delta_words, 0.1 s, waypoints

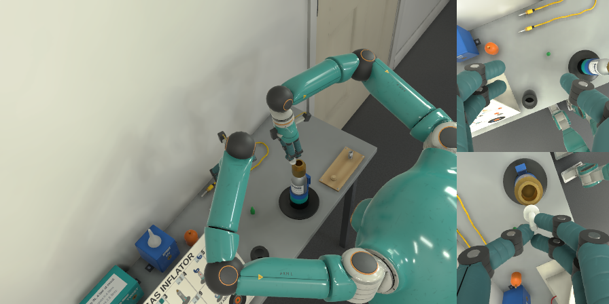R 43 1330 983, 9 99 -4, 49 -8 -87, 0, tips 0 -8 145, 12 10 147, -12 5 145. L -122 1243 870, -17 92 35, 89 0 45, 56, tips 0 37 146, 12 -36 146, -12 -36 147. Base. Camera 1637, -9 80 60, 99 11 0

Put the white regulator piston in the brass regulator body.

R right 16 down 7 away 9 tipleft 1t500504497i500493498m500500500 L down 1 tipaway 0 open 1t500500500i500499500m500499500 B500500500
